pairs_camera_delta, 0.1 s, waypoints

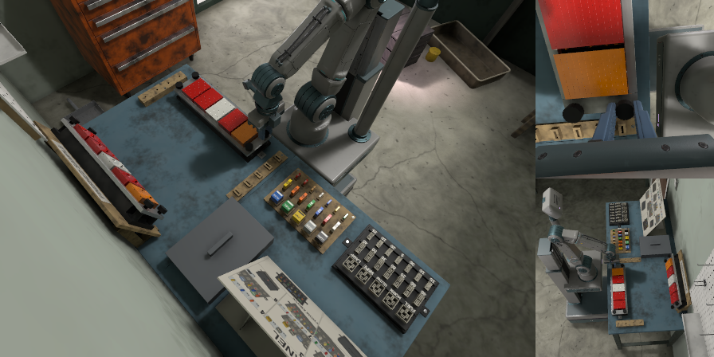R -8 -147 987, -4 46 88, 71 -61 36, 24. Base. Camera 873, 5 -47 -88

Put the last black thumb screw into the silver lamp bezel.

position x=+0 y=+1 z=+0 rotation rx=-0.1 ry=+0.2 rz=+0.3 grip=+7 | base forward=+0 left=+0 turn_left=+0.0
